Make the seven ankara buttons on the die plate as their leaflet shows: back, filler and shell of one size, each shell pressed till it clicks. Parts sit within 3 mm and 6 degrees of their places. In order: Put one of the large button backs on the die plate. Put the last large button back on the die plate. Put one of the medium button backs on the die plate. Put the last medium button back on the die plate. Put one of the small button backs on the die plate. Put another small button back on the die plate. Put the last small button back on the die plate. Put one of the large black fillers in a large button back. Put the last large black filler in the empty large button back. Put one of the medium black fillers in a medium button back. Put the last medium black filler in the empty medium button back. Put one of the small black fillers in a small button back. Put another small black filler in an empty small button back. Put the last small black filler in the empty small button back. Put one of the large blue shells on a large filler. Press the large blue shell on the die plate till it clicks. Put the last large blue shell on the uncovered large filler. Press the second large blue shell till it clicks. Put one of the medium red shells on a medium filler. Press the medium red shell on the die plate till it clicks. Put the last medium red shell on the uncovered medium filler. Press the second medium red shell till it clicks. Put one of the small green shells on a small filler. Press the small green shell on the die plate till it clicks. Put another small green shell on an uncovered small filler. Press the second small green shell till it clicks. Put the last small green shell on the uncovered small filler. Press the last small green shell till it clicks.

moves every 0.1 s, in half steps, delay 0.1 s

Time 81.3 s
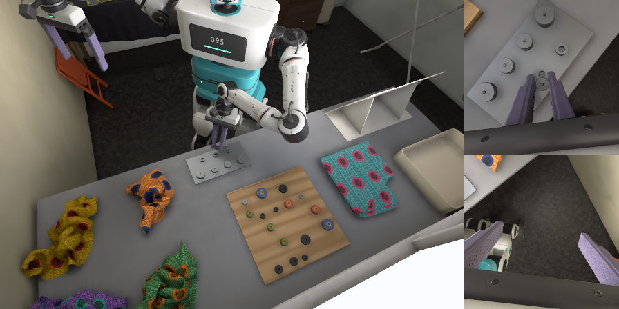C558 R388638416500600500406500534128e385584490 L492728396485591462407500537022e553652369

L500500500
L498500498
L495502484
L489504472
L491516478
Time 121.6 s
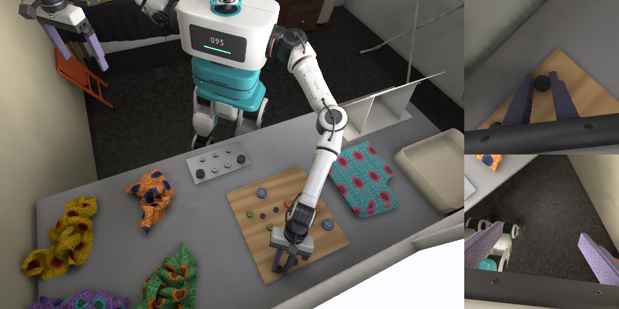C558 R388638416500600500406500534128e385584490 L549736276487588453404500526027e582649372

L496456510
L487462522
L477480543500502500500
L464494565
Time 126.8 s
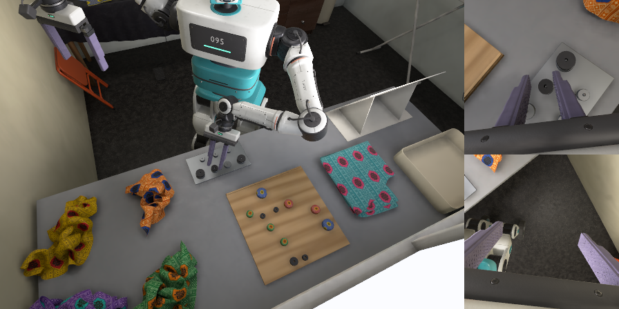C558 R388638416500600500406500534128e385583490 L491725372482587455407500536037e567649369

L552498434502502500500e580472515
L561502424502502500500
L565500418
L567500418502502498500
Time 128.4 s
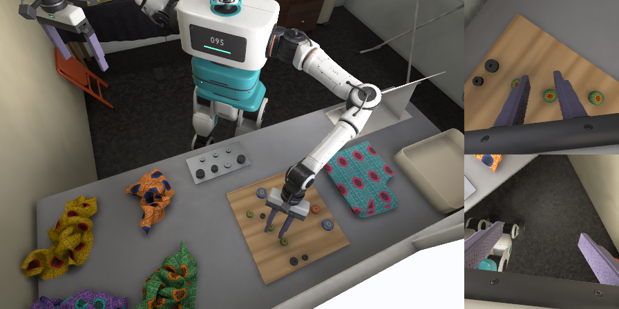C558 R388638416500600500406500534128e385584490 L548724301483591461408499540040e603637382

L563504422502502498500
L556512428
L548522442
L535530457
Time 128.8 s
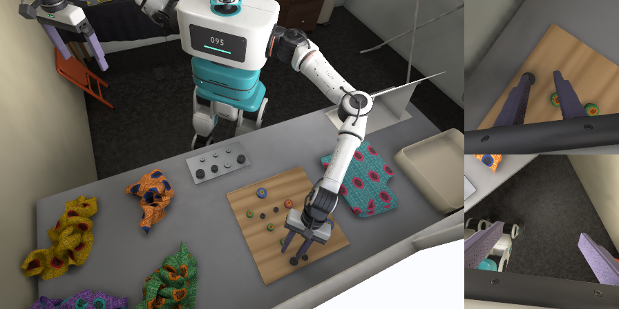C558 R388638416500600500406500534128e385584490 L559726287483591463409499541040e598640379

L521528475
L510514488500500498500
hold
hold
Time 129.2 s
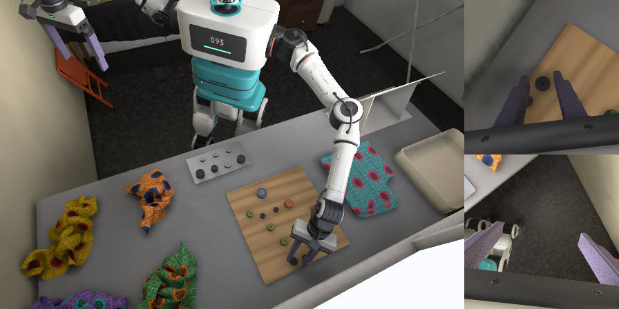C558 R388638416500600500406500534128e385584490 L563730282483592464409499541040e593645376

hold
L500520500
L500538500
L498534500
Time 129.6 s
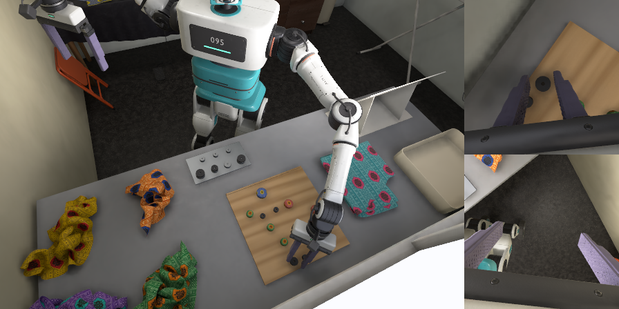C558 R388638416500600500406500534128e385584490 L563733282483592463409500541040e592645376

L500518500
hold
hold
hold
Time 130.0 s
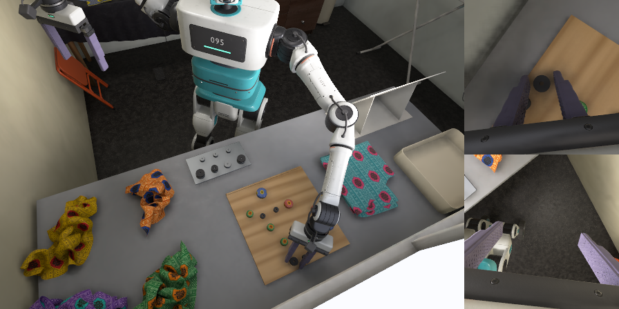C558 R388638416500600500406500534128e385584490 L563737282483592463409500541040e590648375

L500500500500500500481
hold
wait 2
L500496500
L500478500
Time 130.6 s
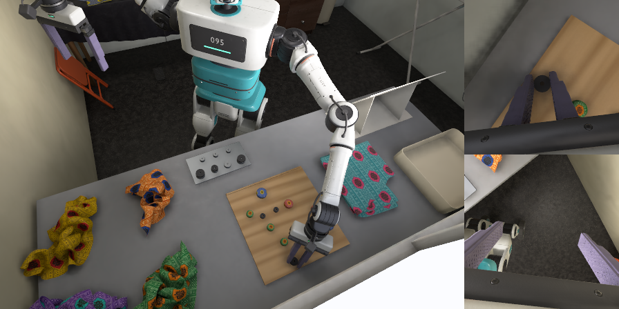C558 R388638416500600500406500534128e385584490 L563737282483591463409500541027e590648375

L500460500500500500493
L496456508500500500504
L489464522
L477480543
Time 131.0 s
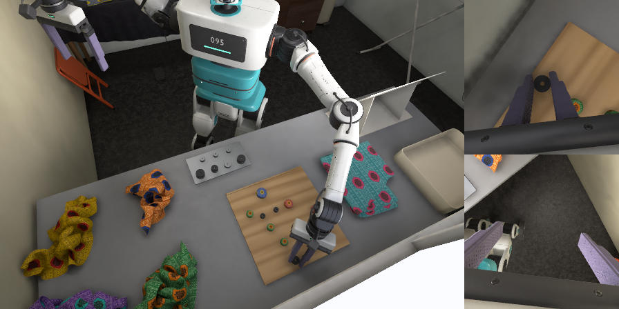C558 R388638416500600500406500534128e385584490 L563730283483591463409500541027e593644376

L464494565
L455500581e541476525
L451500588e535476523
L447500592
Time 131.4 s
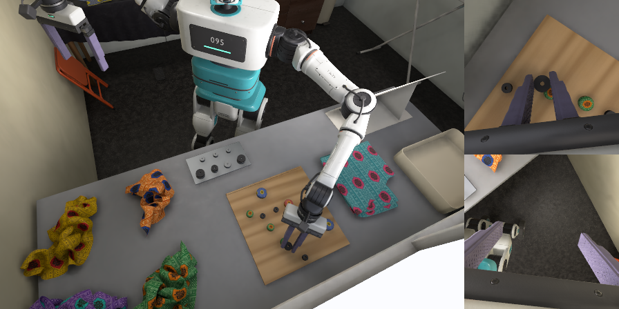C558 R388637416500600500406500534128e385584490 L554727298484591462409500541027e604637383

L447502594
L449502594
L449502594
L449500594
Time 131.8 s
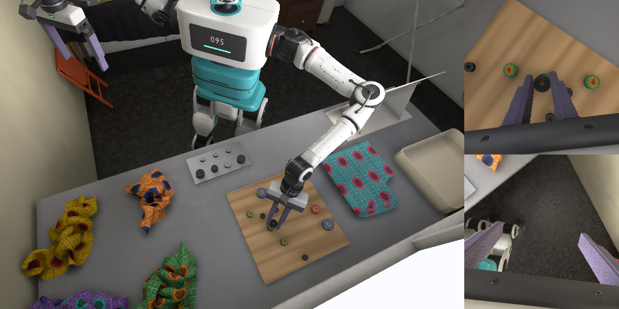C558 R388638416500600500406500534128e385584490 L544727316484591462409500541027e608636386

L449500592
L449502592
L447502592e484504487
L449500592e481502483
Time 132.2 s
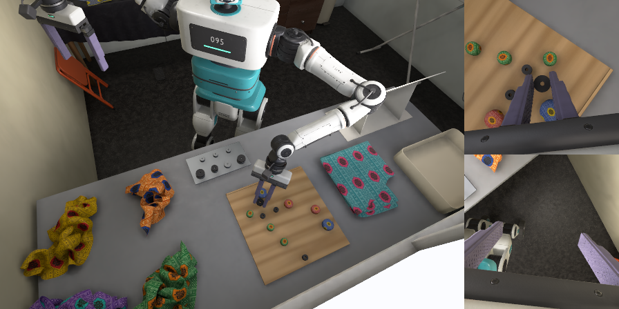C558 R388638416500600500406500534128e385583490 L532727339483591463409500541027e608638386

L449500592
L449502592
L449502590
L449500592
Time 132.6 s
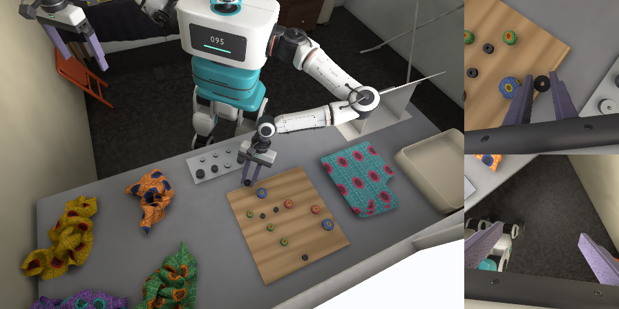C558 R388638416500600500406500534128e385583490 L521727359483591463409500541027e601641381

L449500592e431524462
L451504584e423528463
L458510575e421534471
L468512557
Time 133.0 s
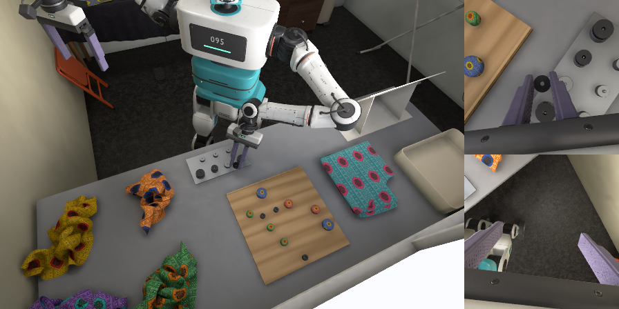C558 R388638416500600500406500534128e385583490 L510727378483591463409500541027e585648373

L481512539
L491508520
L496504506
hold
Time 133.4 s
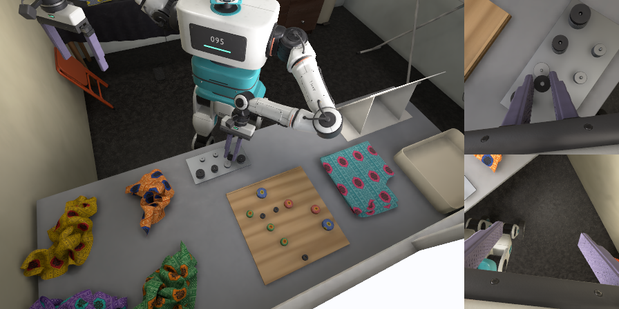C558 R388638416500600500406500534128e385583490 L506729385483591463409500541027e580651372

L500500500
L498500498
L491500480
L485502465
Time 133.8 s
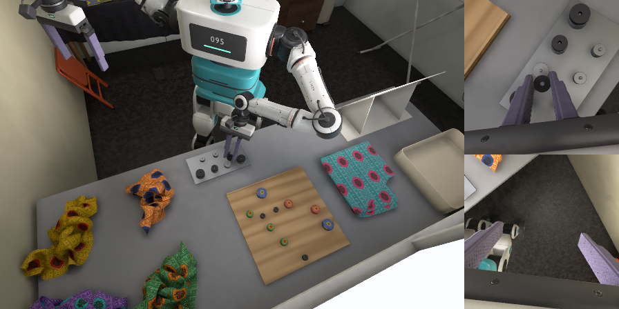C558 R388638416500600500406500534128e384583490 L505730383483591463409500541027e580651372

L489506472
L494510486
L498512496
L500514500
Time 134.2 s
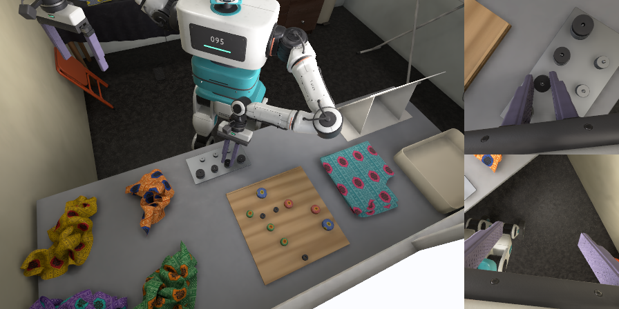C558 R388638416500600500406500534128e384583490 L503731379483592463409500541027e580651372

L500512500
L500508500
L498504500
hold
hold
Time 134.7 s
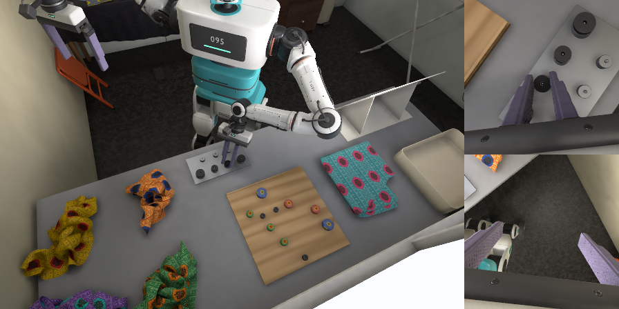C558 R388637416500600500406500534128e384583490 L503733379483591463409500541027e580652372

L500504500500500500511
hold
hold
hold
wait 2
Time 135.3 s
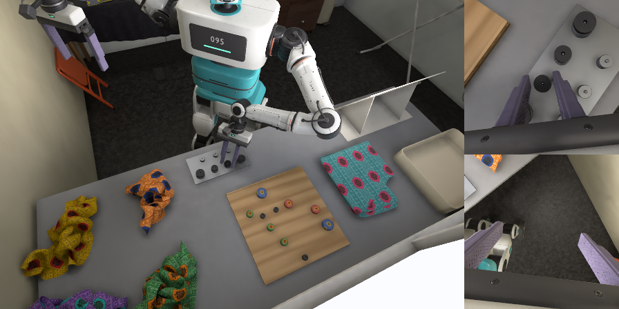C558 R388638416500600500406500534128e384583490 L503734379484591463409500541038e580652372

L500494500
L500476500e498482496
L502460498e502470494
L506456490
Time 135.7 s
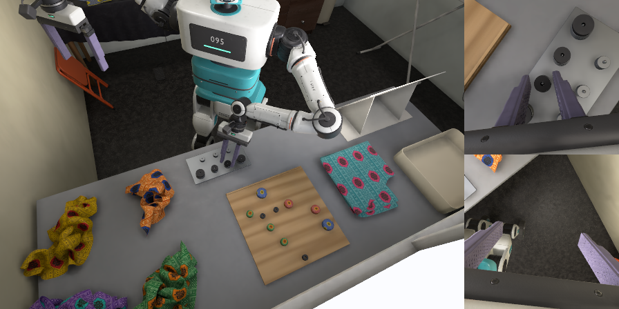C558 R388638416500600500406500534128e385583490 L503729379483591463409500541038e580649372

L513464476500498500495
L527480457500494500500
L538494439500490500500
L547500424500490500500
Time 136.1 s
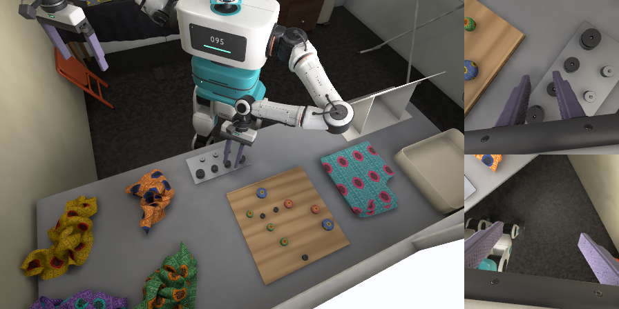C558 R388638416500600500406500534128e385584490 L508724372484591463408500538033e585645373

L551500418500490500500
L551500418500488500500e551480526
L551500418500488500500e541482523
L553500418498490500500e531484521
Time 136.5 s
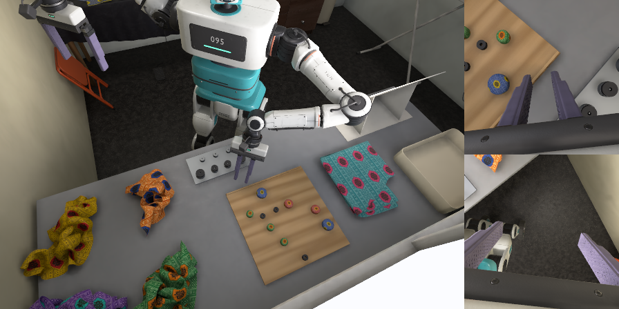C558 R388637416500600500406500534128e384584490 L518724355487592462405499530033e598641379

L553500416498490500500
L553500416500488500500
L551502418500488500500
L546508425498490500500
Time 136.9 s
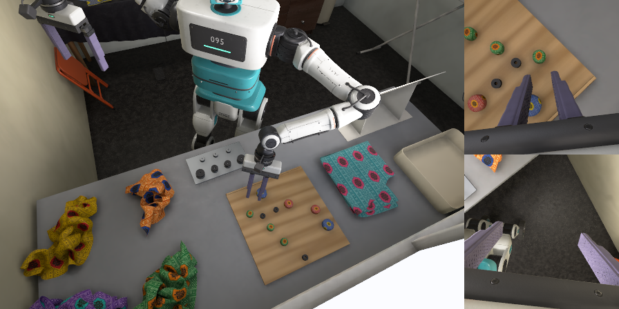C558 R388638416500600500406500534128e384584490 L530724336491592461402500522033e604638383

L540518437498492500500
L530528453500494500500
L519528469500496500500
L508516486
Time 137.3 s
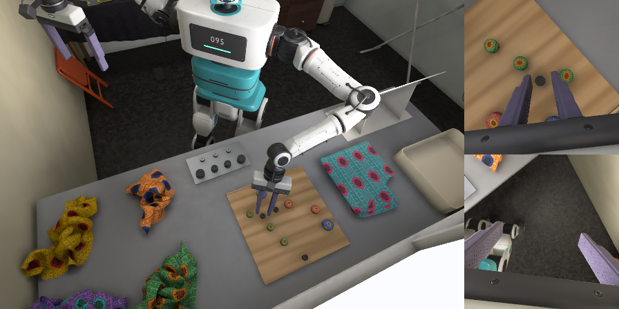C558 R388638416500600500406500534128e385584490 L538729324493592461401499517033e605639383

L502504496
hold
hold
L500522500
L498540502
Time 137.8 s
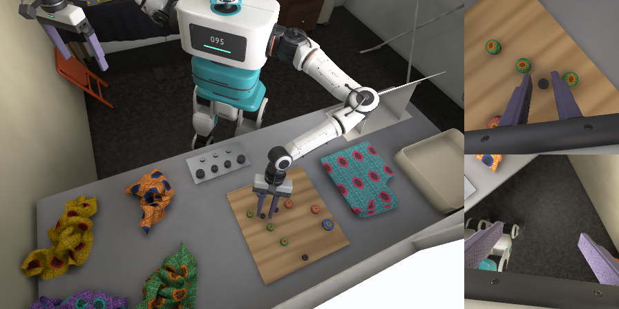C558 R388638416500600500406500534128e385584490 L539730323493591460401499516033e604641383

L500534502
L500516500
L500506500
L500502500
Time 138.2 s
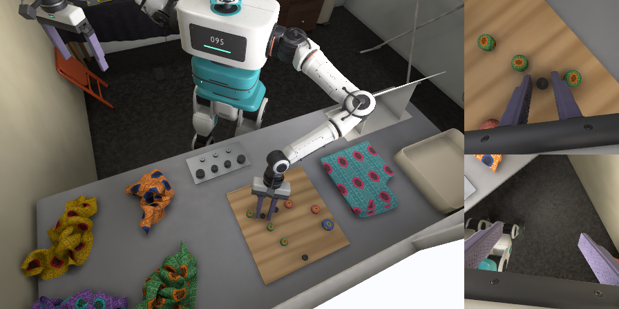C558 R388638416500600500406500534128e385584490 L538736323493591460401500516033e603643382

hold
L500500500500500500481
hold
hold
hold
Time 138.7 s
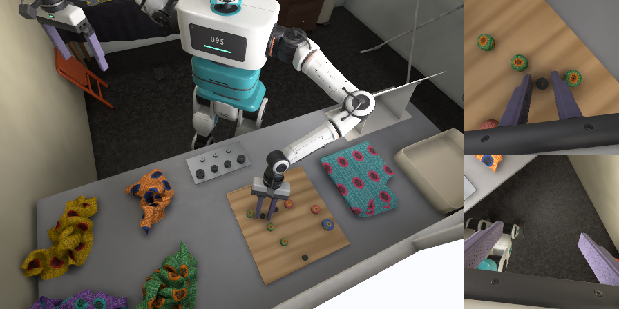C558 R388638416500600500406500534128e385584490 L538737323493591460401500516019e603643382

hold
hold
L500496500500500500493
L500478500e502486500
L500460500e506478502
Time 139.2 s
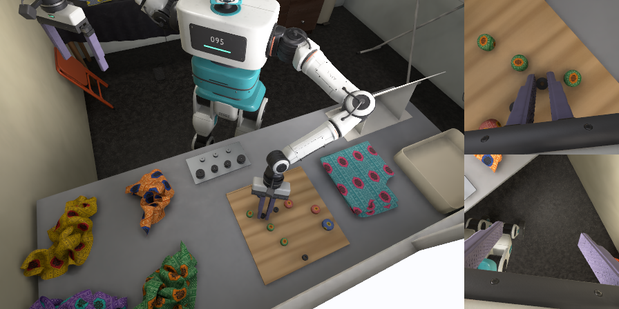C558 R388638416500600500406500534128e385584490 L538736323493591460401500516019e603643382

L494456508
L487464522
L473480543500504498500
L458494565500506498500
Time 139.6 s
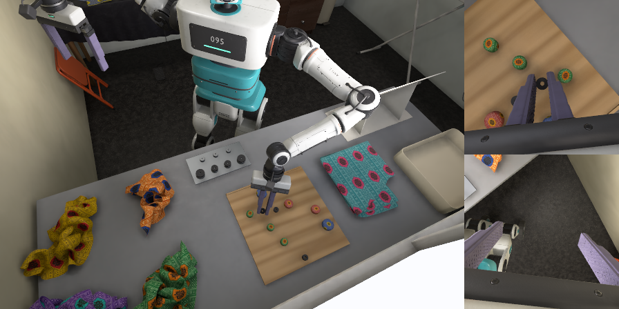C558 R388638416500600500406500534128e384583490 L536727326493591460401500517019e605639383

L447500580500506500500
L443500588500506500500
L441500592500508500500e469508479
L441502594502508500500e461508475
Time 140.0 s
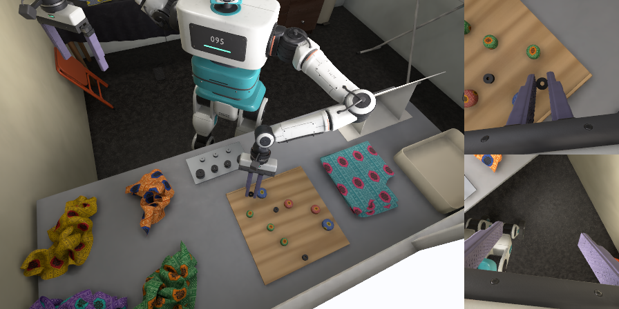C558 R388638416500600500406500534128e384583490 L523727347491591460403500522019e600641380

L441502592502508500500e451514472
L441502592500508500500e441520470
L441500592500508500500e429522470
L441500592502508500500
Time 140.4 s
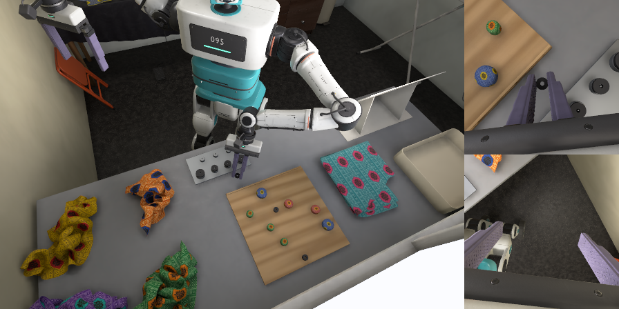C558 R388638416500600500406500534128e385584490 L510727367489591460404500528019e587645374

L441500592502508500500
L441502592500508500500
L445504586500508500500
L452508574500506500500e406532497
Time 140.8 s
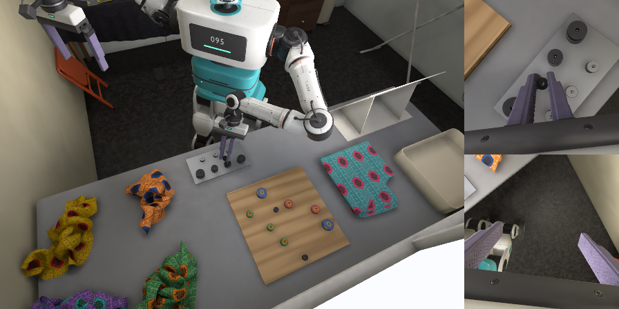C558 R388638416500600500406500534128e385583490 L497727387487591461406500534019e567653370

L464510557502504500500
L475512539502504500500
L487508520
hold
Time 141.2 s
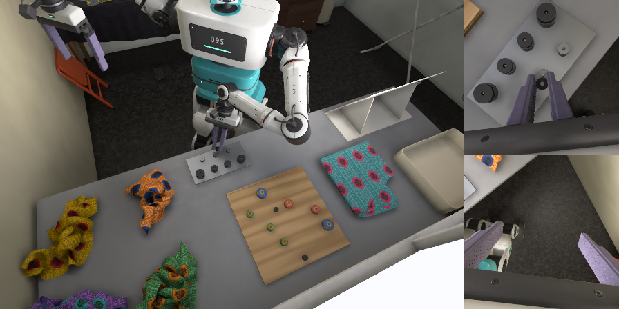C558 R388638416500600500406500534128e385583490 L492729396486591462407500536019e556657370

hold
hold
L494502486
L489504474
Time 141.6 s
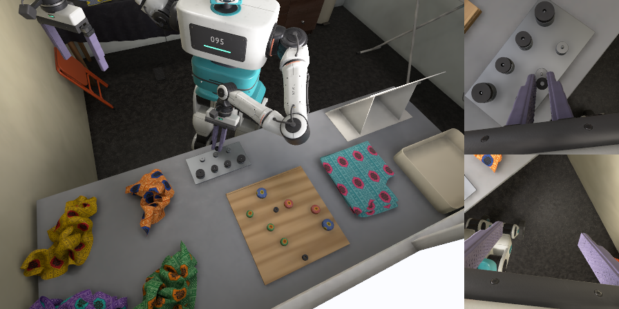C558 R388638416500600500406500534128e385584490 L491730395485592462407500536019e556657370

L493508478
L496512490
L500514498
L500512500
